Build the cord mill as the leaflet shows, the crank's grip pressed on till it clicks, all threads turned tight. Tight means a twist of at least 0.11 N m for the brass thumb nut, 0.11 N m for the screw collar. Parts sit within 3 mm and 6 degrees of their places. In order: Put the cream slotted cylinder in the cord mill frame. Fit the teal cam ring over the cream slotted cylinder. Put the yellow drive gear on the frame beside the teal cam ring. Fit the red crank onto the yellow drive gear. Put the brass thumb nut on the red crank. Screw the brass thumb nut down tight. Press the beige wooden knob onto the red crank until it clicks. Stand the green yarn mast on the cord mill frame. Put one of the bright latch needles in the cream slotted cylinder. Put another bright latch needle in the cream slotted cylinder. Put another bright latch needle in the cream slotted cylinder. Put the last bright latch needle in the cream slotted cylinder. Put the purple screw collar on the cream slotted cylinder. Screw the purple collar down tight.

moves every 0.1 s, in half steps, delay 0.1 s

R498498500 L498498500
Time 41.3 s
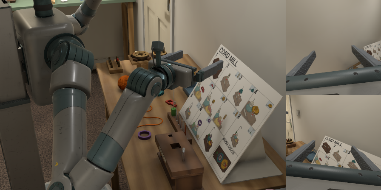C527 R540607515563507577577500437128e449664429 L515585667593507464465488407128e410642731

B499502499
B495509496
B489518493
B483528489
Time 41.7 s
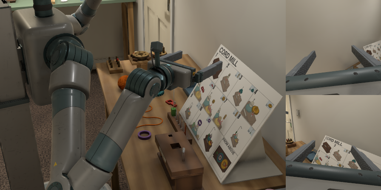C527 R539608515564507577577501436128e448663430 L515586667593508463464488408128e409642732

B478536486
B473544482
B470550480
B467555478
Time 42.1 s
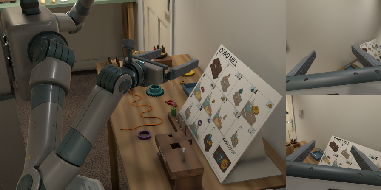C527 R520607519567507574574500433128e429663437 L503585672591507459460488409128e401642740

B465558477
B464561475
B464562475
B464562475
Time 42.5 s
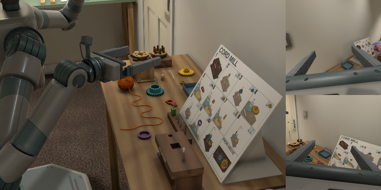C527 R493607527572507569569501428128e397663451 L486585680588507453454488412128e390642755

B465559476
B467555477
B470550480
B473544483
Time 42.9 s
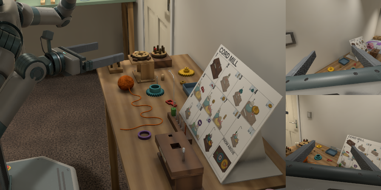C527 R467607537576507564564500423128e365663467 L471585690585507447448488415128e380642771

B478537485
B483528488
B488520492
B493510496
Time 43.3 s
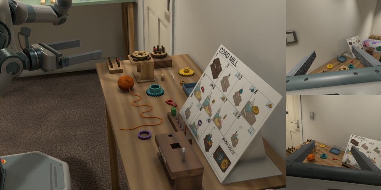C527 R452607544579507561561500421128e346663479 L461585697582507444445488418128e374642782

hold
hold
hold
hold
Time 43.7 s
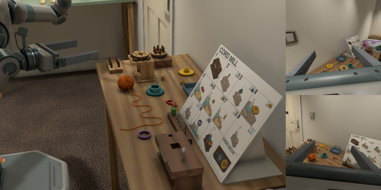C527 R451608544579507561561501421128e342663481 L461586697582507443444488418128e373642784

hold
hold
hold
hold
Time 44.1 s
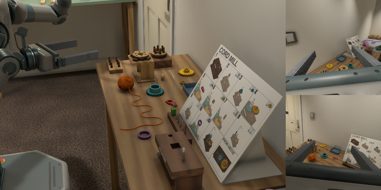C527 R450607544579507561561500421128e342663481 L461585697582507443444488418128e373642784

hold
Re517516507
Re533532515
Re548544520
Re553544524
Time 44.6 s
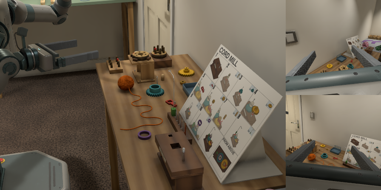C527 R450607544579507561561500421128e344665482 L461585697582507443444488418128e372642784

Re557544525
Re557542527
Re560540529
Re561538528
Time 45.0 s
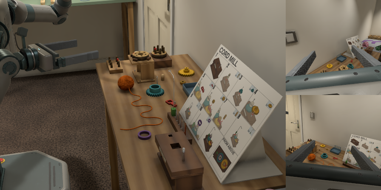C527 R450607544579507561561501421128e352673486 L461585697582507443444488418128e373642784

Re564536530
Re564534532
Re566532534
R500498500500500500460e566526532 L496496501
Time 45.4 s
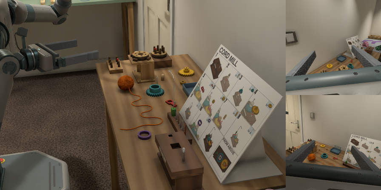C527 R450607544579507561561501421128e362679491 L461585697582507443444488418128e373642784

R514504502498502502460e554514521 L483484497
R537512506497502505460 L466466493
R569524523493506509468 L443444489
R597534545492508512500 L429428486
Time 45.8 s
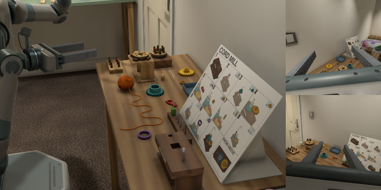C527 R454608544579509560560501420059e371682495 L458583696582507443444488418128e373640784

R615542572490510514500 L422422485
R626544597490510514500 L424424484
R618542612490508514500 L437438486
R601536619492508512500e596424480 L454454489
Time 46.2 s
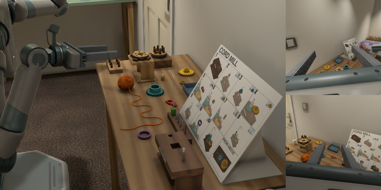C527 R472615556581518556557501418056e379676491 L447571694582507444445488418128e374630786

R585532620491508510500e604428493 L468468493
R573530624493508509500e618444517 L477476496
R560528630493506509500e635470553
R549528636493506509500
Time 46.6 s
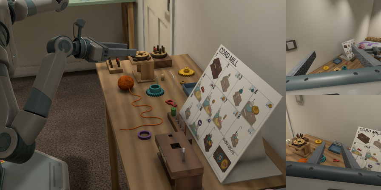C527 R487621575582525551553501415056e396665490 L442566693582507444445488418128e375624787

R540526643493506509500
R527530664494506511500
R510536695492506513500
R485542713490508516500 L496498501
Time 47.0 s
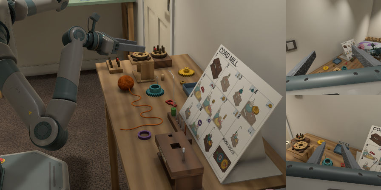C527 R494626597582532547550501413056e419665506 L441565693582507443445488418128e375623787

R461544713490510516500
R437546691490510516500e599494719
R421546661491510518500e581466671
R430548639491510518500e573436632
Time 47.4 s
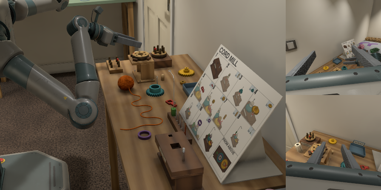C527 R488634631581541541545501411056e441668542 L441565693582507443444488418128e375623787

R455550631491510520500e567418608
R488552636491510520500e562404601
R515552648491510520500e558388602
R530552655491508520500e551376601
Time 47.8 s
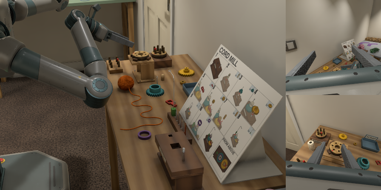C527 R482642653579551534539500408056e452657563 L441565693582507443444488418128e375623787

R539552658491508520500e544368604
R539552646493508519500e531374602
R535554624495506517500e519396588
R525554591498504514500e509422565
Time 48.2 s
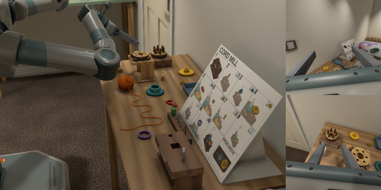C527 R488650678575560526534499406056e460637580 L441565693582507443444488418128e375623787

R515554554500502510500e504448538
R506542525e504466512
R501526508
hold
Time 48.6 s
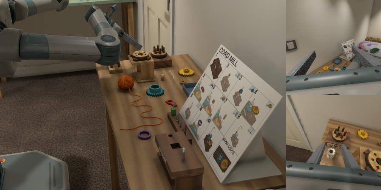C527 R491658687573564524532499405056e461626589 L441565693582507443444488418128e375623787

hold
R498500498
hold
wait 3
R497496496 L497496494
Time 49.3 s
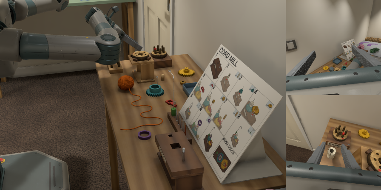C527 R490659687572564525532500405056e461625588 L441565693582507443444488418128e375623787

R497496494 L497496492
hold
hold
hold
hold
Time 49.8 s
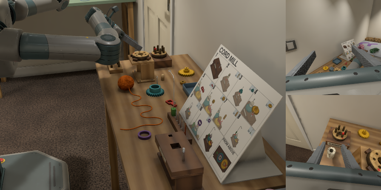C527 R490659687572564525532500405056e461625588 L441565693582507443444488418128e376622787

R498512502
R497528505500498498500
R497544505
R496550503
R498548500
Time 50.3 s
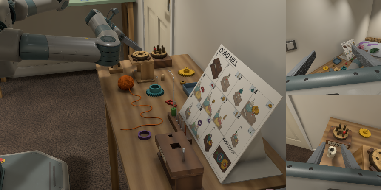C527 R490663687573564525533500405056e461627588 L441565693582507443444488418128e376622787

R498540498
R498526498
hold
hold
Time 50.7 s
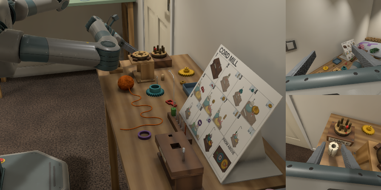C527 R490670688573564525533500406056e460632588 L441565693582507443444488418128e376622787

hold
hold
R497498496500500500469
hold
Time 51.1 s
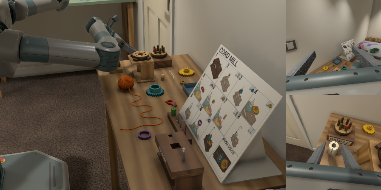C527 R490670688573564525533500406051e460632588 L441565693582507443444488418128e376622787

hold
hold
R500486498
R499462496
R503430481500506500500e510448496
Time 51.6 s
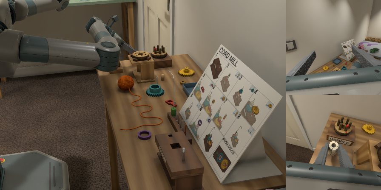C527 R490670688573564525533500406032e460632588 L441565693582507443444488418128e376622787

R507396454500514500500e515406483
R512374425500522500500e517368469
R514362400500528500500e512342453
R516364380500532500500e504338439
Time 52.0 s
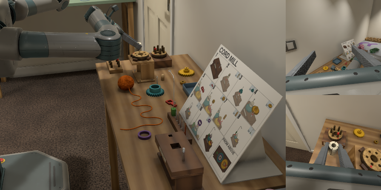C527 R491654681574564520526500403032e462620586 L441565693582507443444488418128e376622787

R518372365500534500500e494342426
R521390348500536500500e486362407
R523412334500536502500e478378392
R525436321500536502500e474408381
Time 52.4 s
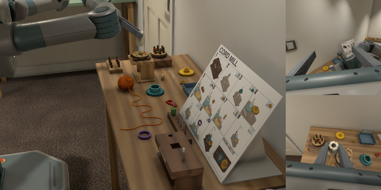C527 R495635660577563507509500400032e462595575 L441565693582507443444488418128e376622787

R526458315498536502500e467422378
R526474313498536500500e467450374
R527482311498536500500e467476374 L498498498
R525486311500534500500e464496370
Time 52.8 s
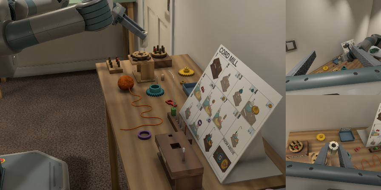C527 R499628631576564492489500401032e457581555 L441565692582507443444488418128e376622787

R525488311500534500500e453480374
R525488311500534500500e447482377
R523488312500534500500e442486382
R521492312500534500500
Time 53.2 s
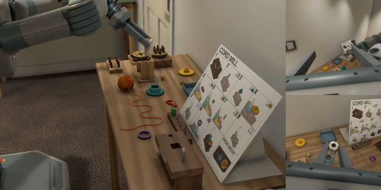C527 R504626601574564478471500404032e450578534 L441565692582507443444488418128e375622787

R523494312500534500500
R523498312498534500500
R524498314498534500500e441528404
R522500314498534500500e440528411
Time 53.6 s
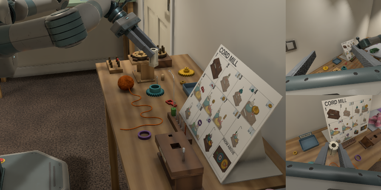C527 R508626572568564465454500411032e441581515 L441565692582507443444488418128e375622787

R522500314500534498500e440528419
R520504314500534498500e441530425
R522504314500534498500
R520506314500534500500
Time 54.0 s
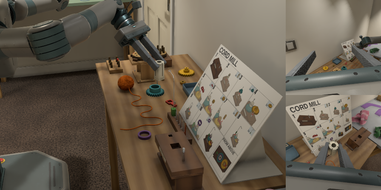C527 R512627542560564453438500421032e431585501 L441565692582507443444488418128e375622787

R520504316500534500500
R520512316498534500500e459526458
R520522318498534498500
R519540324498534498500
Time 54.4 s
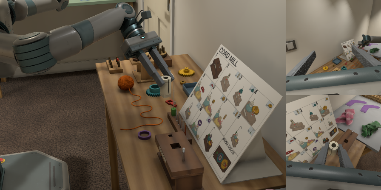C527 R515628513550565443425500434032e422591492 L441565692582507443444488418128e375622787

R517556333498532498500
R513570350498530498500
R511574372498526498500e499528494
R509570407498520498500
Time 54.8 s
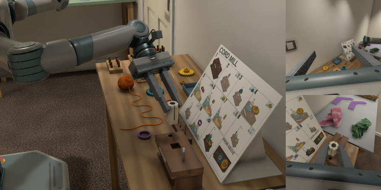C527 R518637486539564434414500449032e418596488 L441565692582507443444488418128e375622787

R505560444
R502544477
R499526494
hold
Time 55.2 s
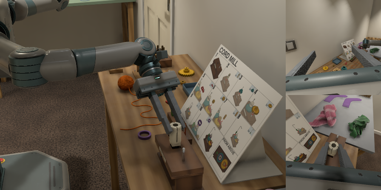C527 R519647476535564431411499455032e418599487 L441565692582507443444488418128e375622787

hold
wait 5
R498496502
R499494504
hold
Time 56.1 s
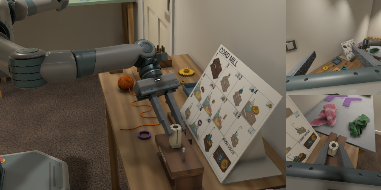C527 R519648477535564431411500455032e418600487 L441565692582507443444488418128e375622787

hold
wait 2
R499498504502500500500
R499500506
R499502506
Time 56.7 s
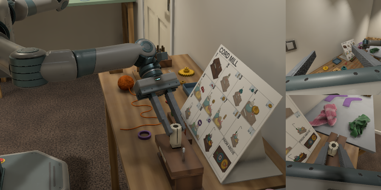C527 R519648477535564431411500455032e419600487 L441565692582507443444488418128e375622787

R498504502
R498506500
R498508500
R498506500
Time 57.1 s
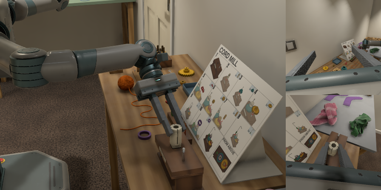C527 R520649477535564432411500455032e419600487 L441565692582507443444488418128e375622787

hold
hold
hold
R496504501
R496510501500502500500
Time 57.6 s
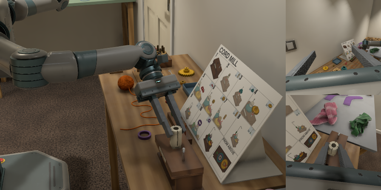C527 R520650477535564432411500455032e419600487 L441565692582507443444488418128e375622787

R496512501500506500500
R498508500500508500500
R498504500500508500500
hold
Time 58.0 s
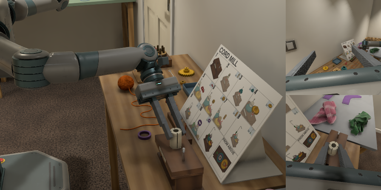C527 R520652477533564431410500457032e420601488 L441565692582507443444488418128e375622787

hold
hold
hold
R496498503500502500531
hold
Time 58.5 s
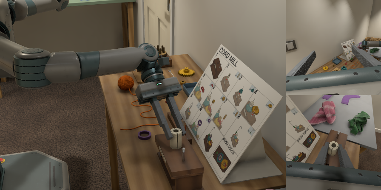C527 R520652477532564430409500458032e421601489 L441565692582507443444488418128e375622787

R498498502
hold
R496484503
R495462505502498500500
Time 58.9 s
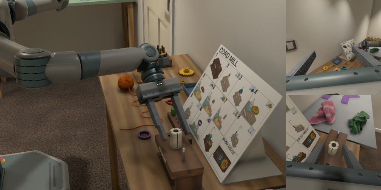C527 R520652478532564430409500459063e421601489 L441565692582507443444488418128e375622787

R483450531502486502500
R464458573507466503500e454488469
R449478622507446507500
R445496657510432509500
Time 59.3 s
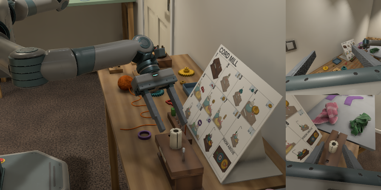C527 R517646484538566435413500450063e418599487 L441565692582507443444488418128e375622787

R455508680510426511500
R465514690510424512500e482498489
R474518697508422513500
R479518700509422515500
